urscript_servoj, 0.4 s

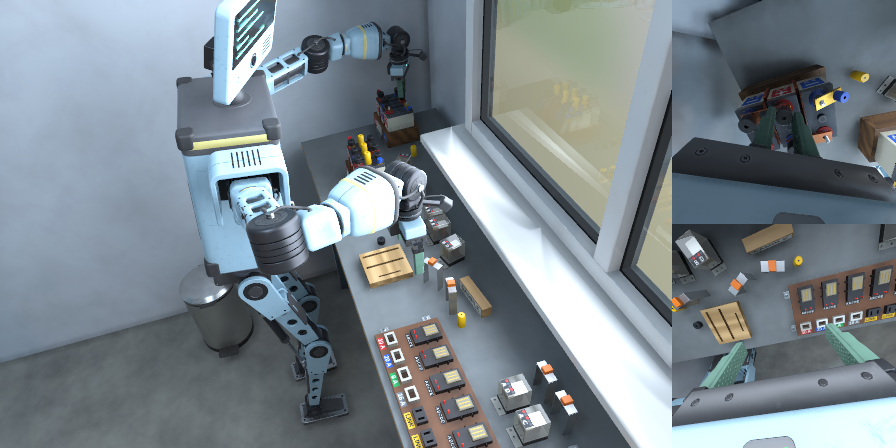R joints 0 109 8 119 107 -80 30, 332 -436 250, 0 1 -100, 0 -100 -1, 110. L joints 104 33 -117 32 -67 82 146, 605 456 170, 0 0 -100, -50 -86 0, 24. Torso joints 512. Base. Camera 96 -1275 1113, 7 76 -65, 96 -22 -15
servoj([0.0076, 1.8974, 0.1418, 2.0722, 1.8592, -1.4021, 0.5239]) # right
rq_move(0) # right
servoj([1.8234, 0.5768, -2.0385, 0.5665, -1.1720, 1.4303, 2.5543]) # left
rq_move(200) # left
set_torso([0.512])
set_base([0.000, 0.000, 0.0000])

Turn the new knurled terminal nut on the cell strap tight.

servoj([0.0061, 1.8981, 0.1429, 2.0711, 1.8599, -1.4016, 0.5232]) # right
servoj([1.8179, 0.5780, -2.0244, 0.5711, -1.1863, 1.4287, 2.3511]) # left
rq_move(255) # left
set_base([0.000, 0.000, -0.0002])
